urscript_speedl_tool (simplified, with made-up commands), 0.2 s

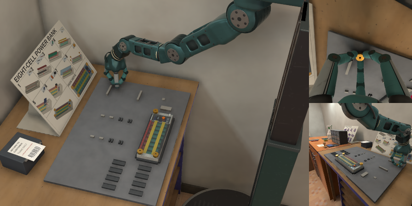R -170 1240 1453, 0 100 0, 91 0 -43, 16, tips 0 -17 152, 13 8 152, -14 8 152. Base. Camera 1267, 0 68 73, 100 0 0

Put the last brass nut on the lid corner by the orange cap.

speedl(in_tool([0.000, 0.001, -0.007, 0.00, 0.00, 0.00]), a=5)
rq_move(254)
set_thumb([0.000, 0.007, -0.004])
set_index([-0.008, -0.007, -0.007])
set_middle([0.008, -0.001, -0.005])
set_base([0.000, 0.000, 0.00])
